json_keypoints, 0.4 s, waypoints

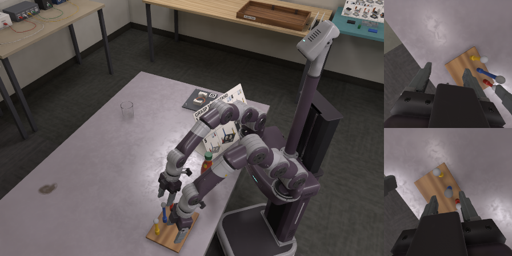R 588 70 182, 29 13 -95, 44 -90 1, 50. L 589 238 189, 34 3 -94, 9 -100 0, 74. Base. Camera 723 888 1341, -22 -71 -67, -96 29 1
{"right": {"points": [552.9, 53.7, 296.0, 572.4, 101.3, 182.0, 603.1, 38.1, 182.5]}, "left": {"points": [548.4, 234.1, 301.7, 593.3, 190.9, 188.9, 584.4, 284.7, 188.8]}, "base": [0.0, 0.0, 0.000]}

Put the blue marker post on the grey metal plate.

{"right": {"points": [568.0, 58.3, 242.2, 587.7, 106.7, 128.6, 618.9, 43.7, 128.9]}, "left": {"points": [548.1, 233.6, 301.6, 593.0, 190.4, 188.7, 584.2, 284.1, 188.6]}, "base": [0.1, 0.0, 0.000]}
